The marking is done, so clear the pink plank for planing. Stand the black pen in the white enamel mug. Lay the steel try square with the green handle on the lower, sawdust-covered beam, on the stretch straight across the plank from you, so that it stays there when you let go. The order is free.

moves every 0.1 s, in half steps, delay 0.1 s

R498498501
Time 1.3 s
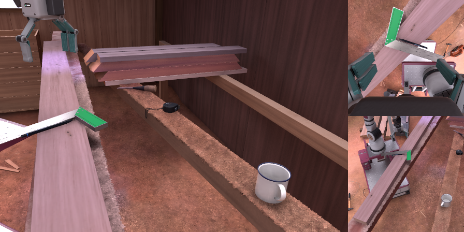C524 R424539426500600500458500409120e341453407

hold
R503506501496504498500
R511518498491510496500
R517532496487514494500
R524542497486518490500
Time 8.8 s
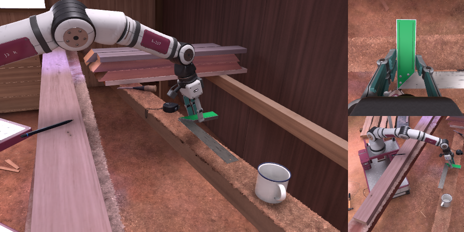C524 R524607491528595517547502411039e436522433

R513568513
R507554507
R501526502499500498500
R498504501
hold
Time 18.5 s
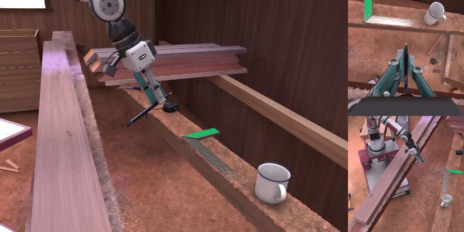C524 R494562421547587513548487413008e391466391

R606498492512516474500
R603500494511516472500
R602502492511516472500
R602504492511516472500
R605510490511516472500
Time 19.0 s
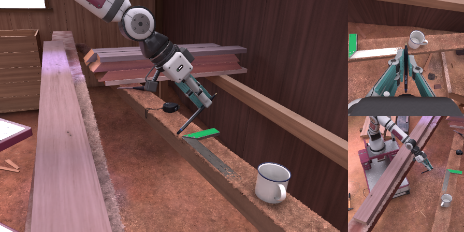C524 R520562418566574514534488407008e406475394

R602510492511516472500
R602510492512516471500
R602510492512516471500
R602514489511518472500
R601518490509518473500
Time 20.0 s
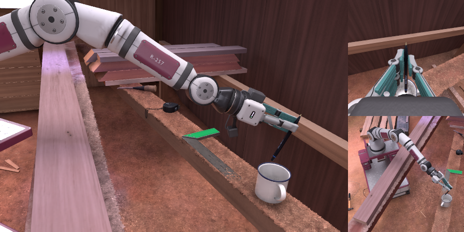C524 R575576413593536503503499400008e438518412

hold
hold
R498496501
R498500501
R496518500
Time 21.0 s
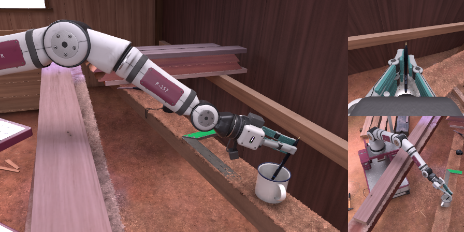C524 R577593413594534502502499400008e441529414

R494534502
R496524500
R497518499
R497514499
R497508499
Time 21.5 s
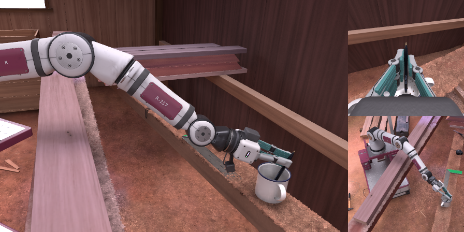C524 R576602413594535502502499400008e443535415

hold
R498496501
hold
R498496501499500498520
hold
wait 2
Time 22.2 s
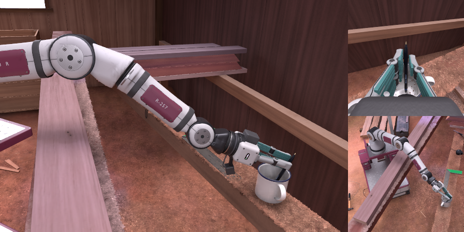C524 R576603413594534502502499400021e443537415

R496492500500500500504
R479480501
R461464501500500500518
R445446499
R438436499500500500534e471406514
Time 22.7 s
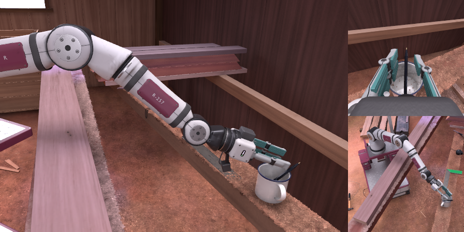C524 R572600413594534502502499400043e441529416

R438428499e465406515
R443428500501500502529
R455442500
R467456500
R483478499
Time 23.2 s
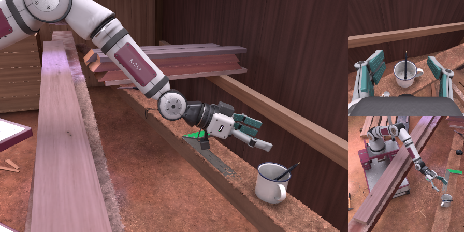C524 R556583413594534502502499400090e432505418

hold
hold
hold
hold
hold
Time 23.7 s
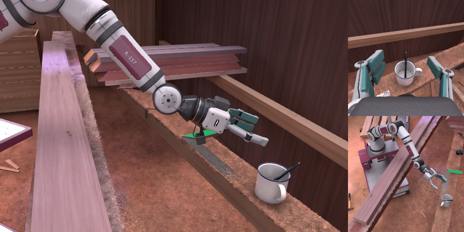C524 R554580413594534502502499400090e430502418

hold
hold
hold
hold
hold
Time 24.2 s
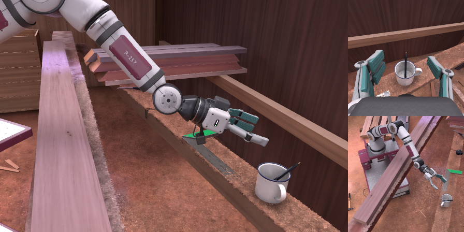C524 R554580413594534502502499400090e430502418

done
